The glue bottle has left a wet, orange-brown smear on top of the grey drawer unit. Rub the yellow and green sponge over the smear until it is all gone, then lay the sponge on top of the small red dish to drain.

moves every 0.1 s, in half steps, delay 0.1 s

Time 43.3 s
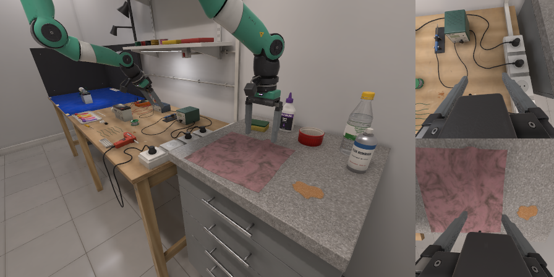C526 R538566383500600500570500429080e497462369 L434565481534588534570500429080e373486421

hold
B500500503
B499499512
B499497524
B499496536
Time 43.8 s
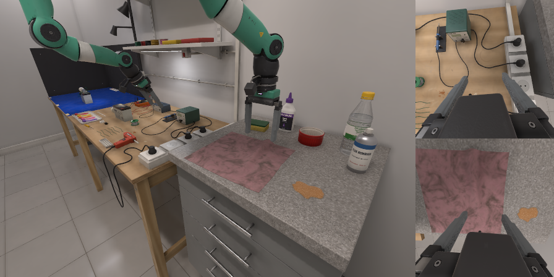C526 R538566386500600500572500430080e497462370 L432565481533588534572500430080e372486420

B498495547
B497494556
B497492565
B498492572
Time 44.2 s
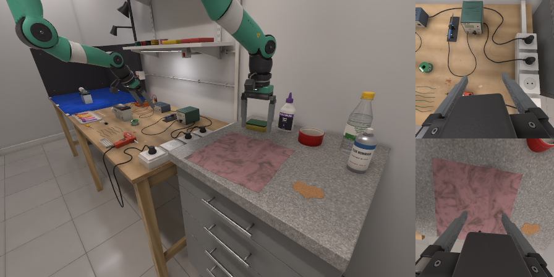C526 R538566402500600500581500441080e499462379 L419565481528588539581500441080e369486413

B498491577
B497491579
B496491580
B497491580
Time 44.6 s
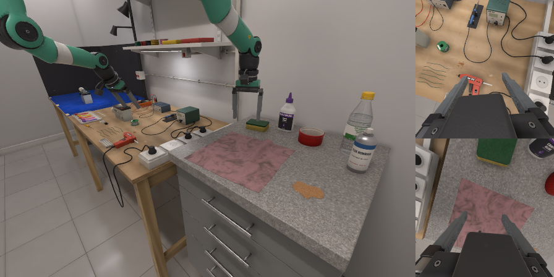C526 R532566430500600500593500464080e500462401 L397565477518588545593500464080e366486397

B497491577
B497492572
B498493566
B498494558
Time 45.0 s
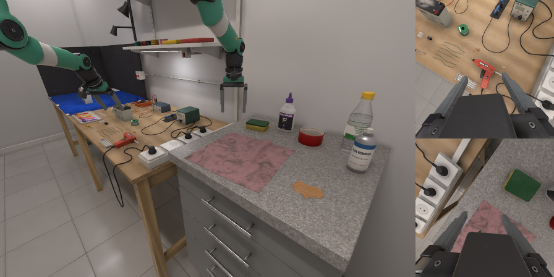C526 R522566450500600500598500482080e498462413 L381565470509588547598500482080e366486387

B498495549
B498496538
B499497526
B500498514
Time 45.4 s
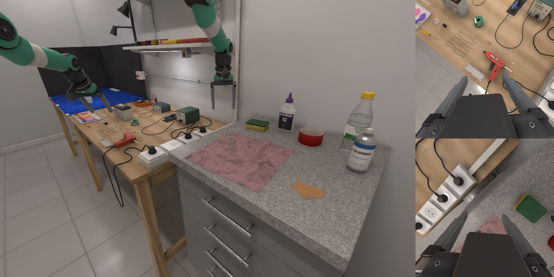C526 R514566463500600500600500496080e494462424 L371565463502588548600500496080e367486378

hold
hold
hold
hold
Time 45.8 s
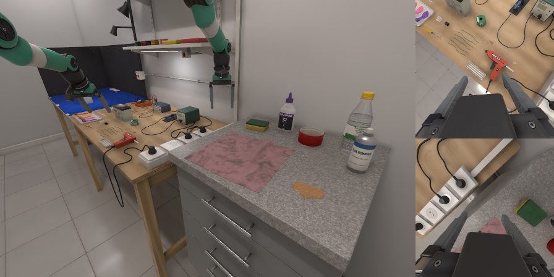C526 R513566464500600500600500497080e493462425 L370565463501588548600500497080e368486377

hold
E493499
E471496
E439491
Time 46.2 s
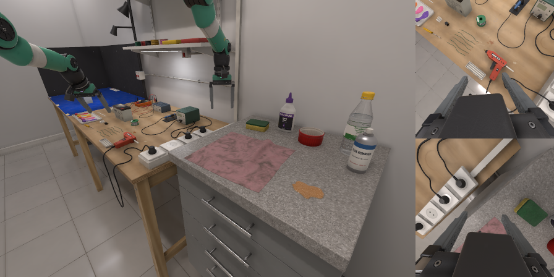C526 R513566464500600500600500497080e493462425 L370565463501588548600500497080e368486377

E404486
E376482
E360480
E357479
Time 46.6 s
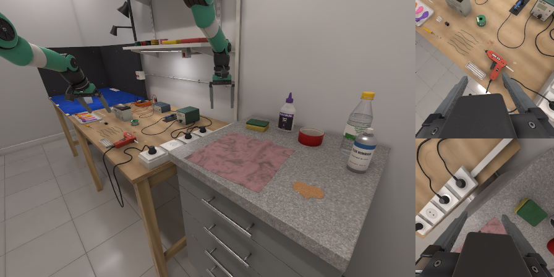C526 R513566464500600500600500497080e493462425 L370565463501588548600500497080e368486377

E368481
E392484
E428489
hold
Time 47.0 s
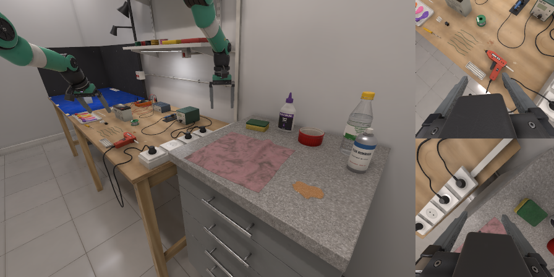C526 R513566464500600500600500497080e493462425 L370565463501588548600500497080e368486377

hold
hold
hold
hold
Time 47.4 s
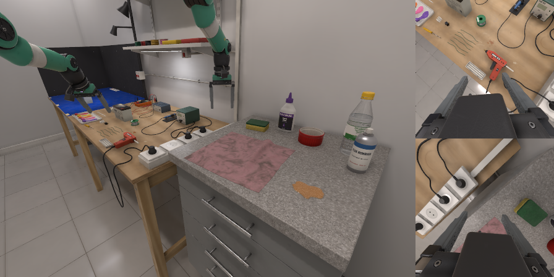C526 R513566464500600500600500497080e493462425 L370565463501588548600500497080e368486377

hold
R500502502502500500500
R506514508514504503500e514496497 L494502498500498500500
R513526515528508506500e517512477 L488502495498496500500
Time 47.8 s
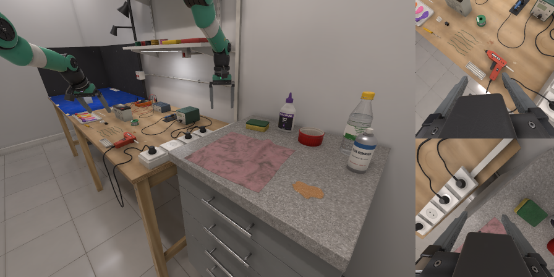C526 R513566465500600501600500497080e493462425 L370565463501588548600500497080e368486377

R523528521540514506500e505546444 L484504493498494500500
R527526525544516502500e496558430 L484504493
R528520530544518500500e497546442 L484504491500494500500
R532514534546522497500e502528460 L484504491500494500500
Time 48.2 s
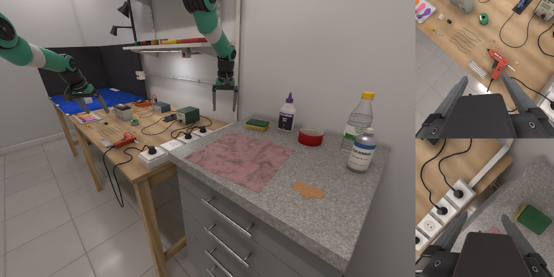C526 R516570468498598521599504490080e494466419 L368565462500588547600500500080e368486377

R544506540552532493500e500526462 L480504491498492500500
R558498541557542487500e496526464 L475506489498492500500
R566488538555550483500e486530463 L471508486496490500500
R569480528549554481500e482526469 L469508482498488500500
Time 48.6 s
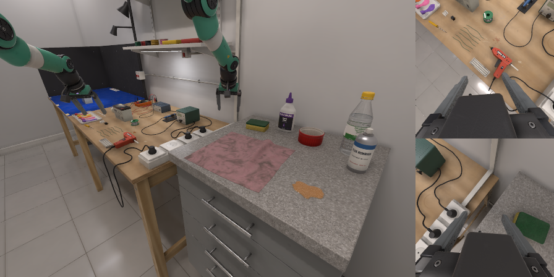C526 R523571474508588548596506474080e494471413 L364566460499589546600500504080e368486376

R563474517541552482500e475524473 L467508482498488500500
R554472509533548486500e475520479 L465508480498486500500
R546472503529542488500e477516483 L465508478496486500500
R540470502525540489500 L465508478496486500500
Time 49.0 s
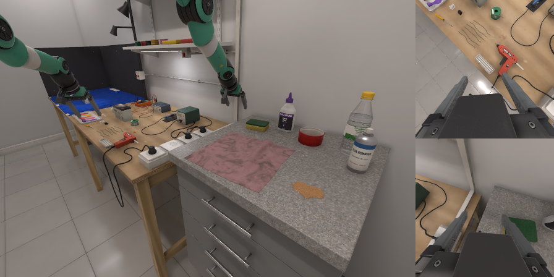C526 R533567477531573561586506449080e491475408 L359568457496589545599499511080e368486375

R540472494521542489500 L465508476496486500500
R543470490519546491500 L465510476496486500500
R543466484518554493500 L467510474496486500500
R547460477516562493500e472510496 L467510474496486502500
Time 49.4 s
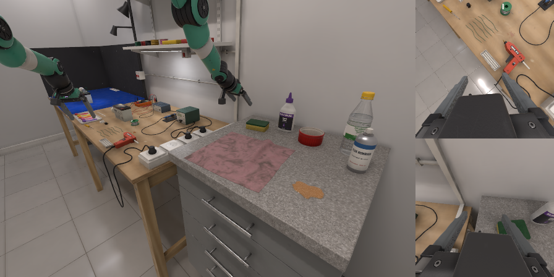C526 R539563477549564559572509431080e488476407 L354569453493590543598499519080e369486373

R554448471514574495500 L469508474496486500500
R556438463510582499500 L469508474496486500500
R556422457504592504500 L471508474498486500500
R553408455499596512500 L473508475498486500500
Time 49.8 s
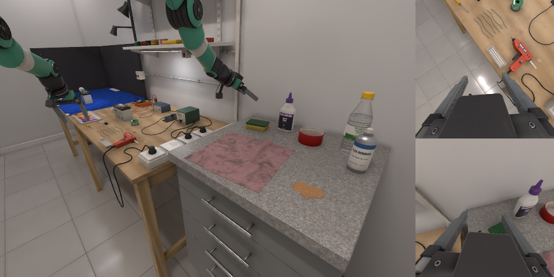C526 R549554472571558540539514409080e484477407 L349570449490591540596500526080e369486372

R545396454495594522500 L475508475498488500500
R534388458492588532500 L477506475496488500500
R522380459494582542500 L479506475496488500500
R512374465495576550500 L479506477496488500500
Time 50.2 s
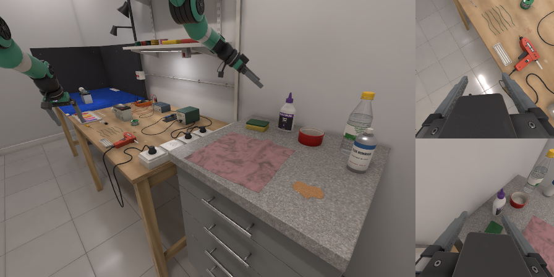C526 R556537465574567500488512401080e485473414 L345572445487592538594500533080e370486371

R502376472499564550500 L481506477498490500500
R497386480501552546500 L483506479498490500500
R495408486504538536500 L485506481498492500500
R494430492504528528500 L487504485498492500500
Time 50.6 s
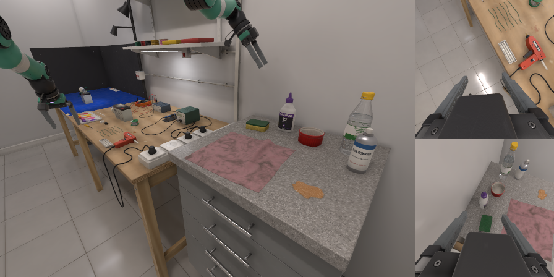C526 R556519461549584478453504412080e494463423 L342573441485592536592500538080e371486370

R498456494
hold
hold
hold
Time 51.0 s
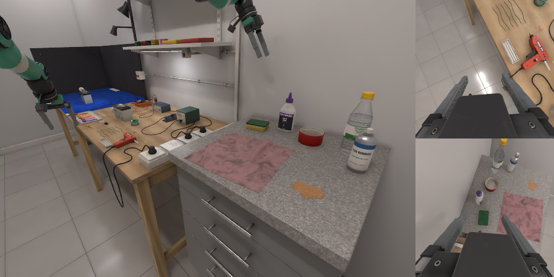C526 R556511460539589475445500416080e499458426 L340573440484592535591500541080e371486370

hold
hold
R500506500 L500506500
R500516500e500512502 L500514500e500514500
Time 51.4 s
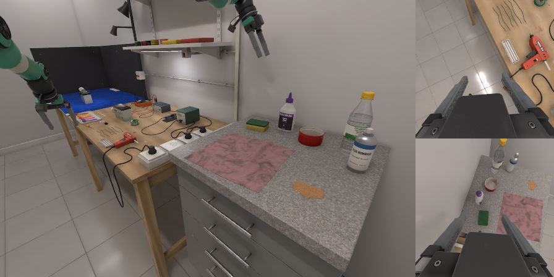C526 R556511460539589475445500416080e499458426 L340573440484592535591500541080e371486370

R500528500e500526502 L500526500e500528498
R500540500e500540502 L500538498e502542498
R500548500e500548502 L500550498e500550500
R500560500e500552502 L500562500e498554504
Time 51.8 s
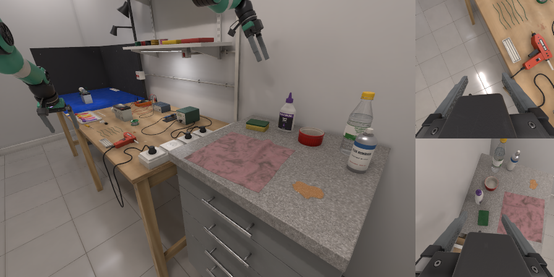C526 R556516460539589475445500416080e499461426 L340578440484592535591500541080e371489370

R500564500e500554502 L500566500e498556506
R500562500e500554502 L500562500e498556504
R500556500e500554502 L500556500e500554500
R500556500e500552502 L500554500e500554500
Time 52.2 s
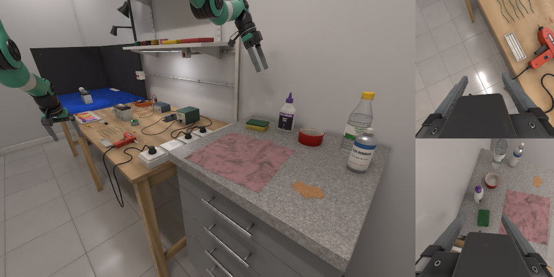C526 R556526460539589475445500416080e499469426 L340588440484592535591500541080e371498371

R500552500e500552502 L500552500e500554500
R500552500e500552502 L500552500e500554498
R500552500e500552502 L500554500e500554500
R500552500e500552502 L500552500e500554500
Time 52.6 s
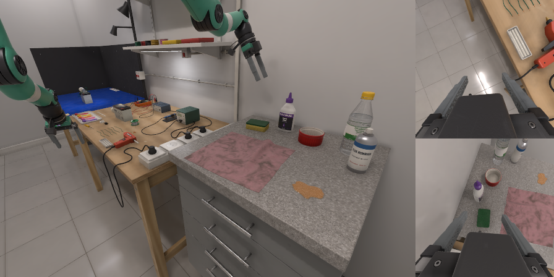C526 R556535460539589475445500416080e499478426 L340596440484592535591500541080e371506371

R500552500e500552500 L500552500e500554500
R500554500e500552500 L500554500e500554500
R500554500e500552500 L500554500e500554500
R500552500e500552502 L500552500e500554500
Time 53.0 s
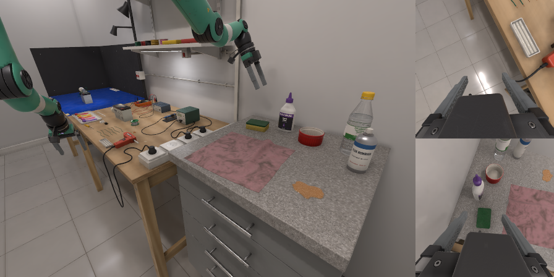C526 R556543460539589475445500416080e499487426 L340605440484592535591500541080e371515371

R500550500e500552502 L500550500e500554498
R500552500e500552502 L500552500e500554498
R500554500e500552500 L500554500e500554500
R500552500e500552500 L500552500e500554498
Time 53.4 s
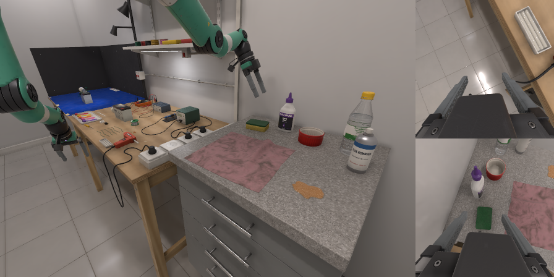C526 R556552460539589475445500416080e499495426 L340614440484592535591500541080e371523371

R500554500e500552500 L500554500e500554500
R500552500e500552500 L500552500e500554498
R500552500e500552500 L500552500e500554498
R500552500e500552500 L500552500e500554498
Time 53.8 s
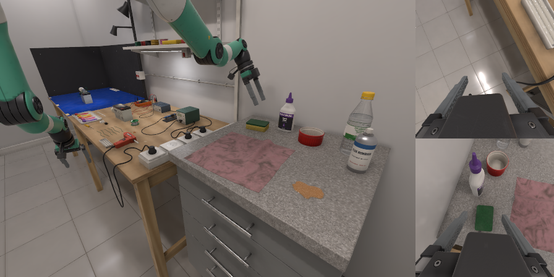C526 R556561460539589475445500416080e499504426 L340622440484592535591500541080e371532371

R500552500e500552500 L500552500e500554500
R500552500e500552500 L500552500e500554498
R500546500e500552500 L500546500e502554496
R500536500e500548502 L500536500e502550494
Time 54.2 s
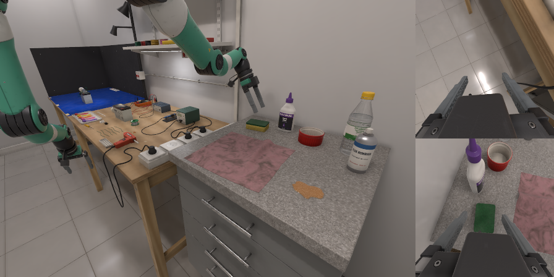C526 R556569460539589475445500416080e499512426 L340631440484592535591500541080e371541371

R500524500e500534502 L500524500e502534494
hold
hold
hold
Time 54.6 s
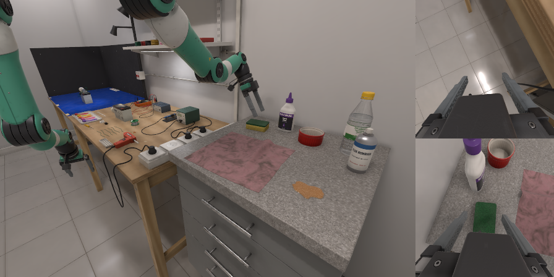C526 R556573460539589475445500416080e499519426 L340634440484592535591500541080e372547370

R498518498
R496536496
R494558496
R496570496
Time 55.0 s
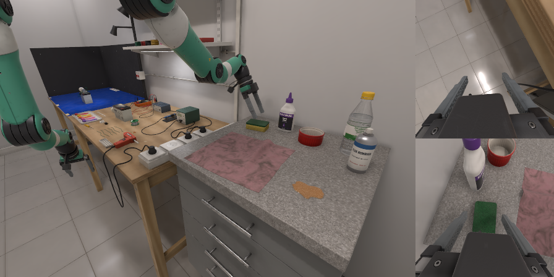C526 R555576460539589475445500416080e499519426 L340635440484592535591500541080e371547370

R498564498
R498550500500500500500
R500532500
R500520502
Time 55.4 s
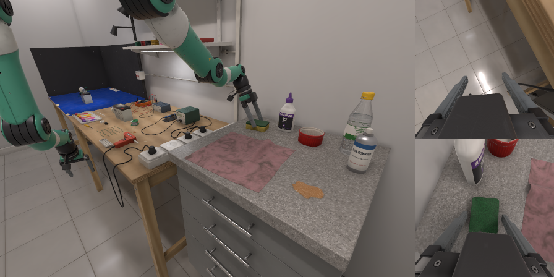C526 R555586459539589474445500417080e499519426 L340635440484592535591500541080e371547370

R500510502
hold
R500502500
R500502500500500500471
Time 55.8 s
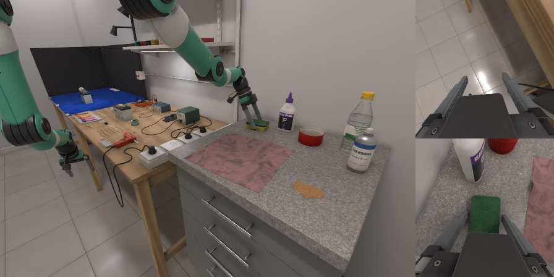C526 R555587460539589475445500416080e500518427 L340635440484592535591500541080e371547370

hold
R500500500
hold
hold
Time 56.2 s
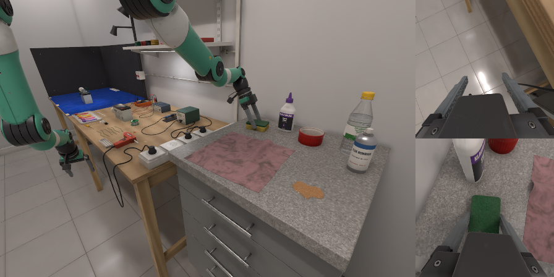C526 R555587460539589475445500417058e500518427 L340635440484592535591500541080e371547370

hold
hold
hold
R505484484500510502500
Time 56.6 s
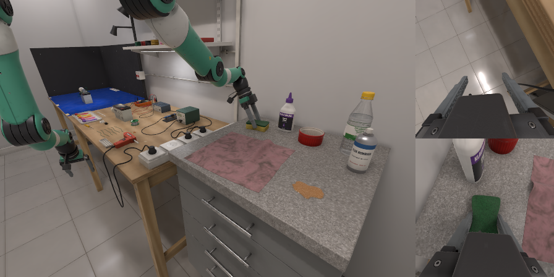C526 R555587460539589475445500416053e500518427 L340635440484592535591500541080e371547370

R510466466500518502500
R518450435500530502500
R521446405500536500500
R523456379500538500500
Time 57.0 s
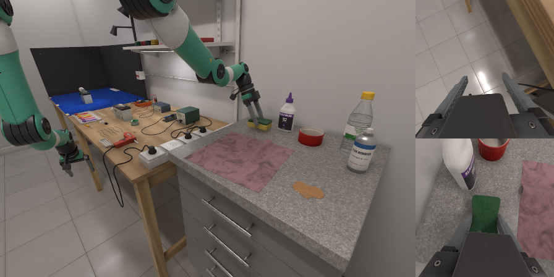C526 R557582454535589471437500423053e500520424 L340635440484592535591500541080e371547370

R523470363498536500500
R524484357498530500500
R524492355498524500500
R522498355498520500500
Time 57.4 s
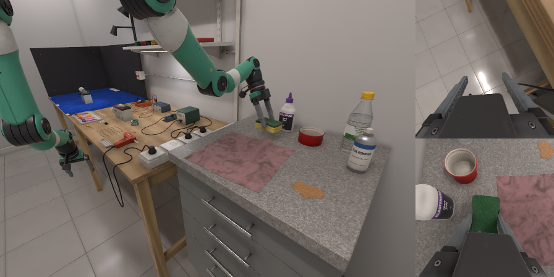C526 R561577432529589465423500436053e502528414 L340635440484592535591500541080e371547370

R522502355498516500500
R522504357498514500500
R522504357498512500500
R522504357498510500500
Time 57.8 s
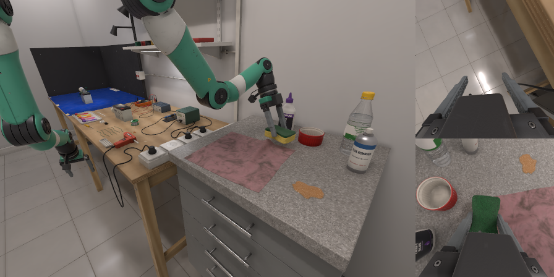C526 R565577409526589463418500443053e502535401 L340635440484592535591500541080e371547370

R522504357498510500500
R522502357498510500500
R522502359498510500500
R524502359498512500500
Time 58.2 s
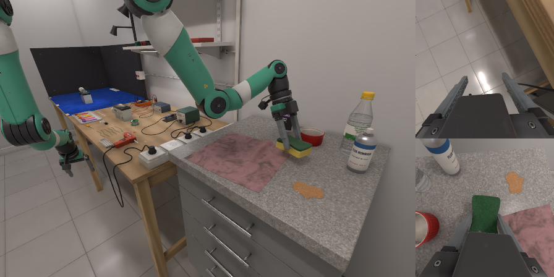C526 R568578386523589461415499448053e501538390 L340635440484592535591500541080e371547370

R524504361498512500500
R521508371500512500500
R518512389500512498500
R515516413
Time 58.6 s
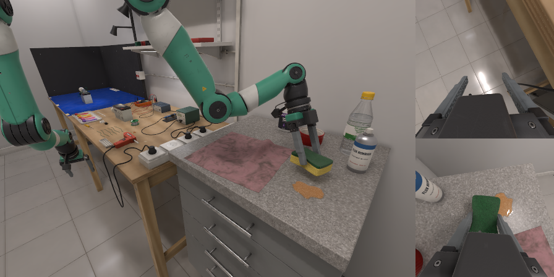C526 R572579364520589460411499454053e503539382 L340635440484592535591500541080e371547370

R513516437498506498500
R508512462498504500500
R505506482
hold
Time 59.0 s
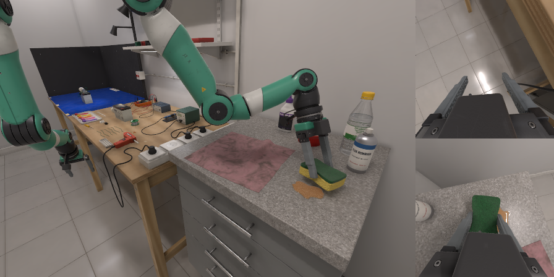C526 R574581354519589459410500457053e504538378 L340635440484592535591500541080e371547370

hold
hold
R500520500
R500538500500500498500
